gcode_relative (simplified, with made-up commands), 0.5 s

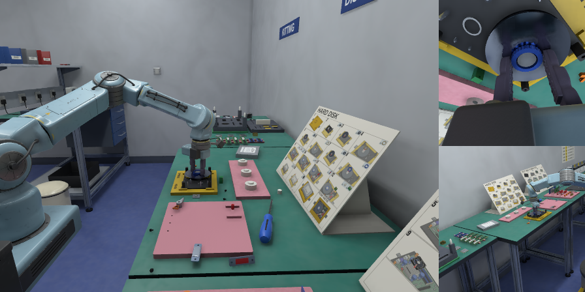R 371 -459 863, 1 1 -100, 61 80 1, 35. Base. Camera -508 -495 1219, 96 -3 -29, -3 -100 0

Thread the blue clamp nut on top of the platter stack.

G91 G1 X-6.9 Y10.2 Z-0.3 A-0.1 B0.7 C-45.0 S25.8
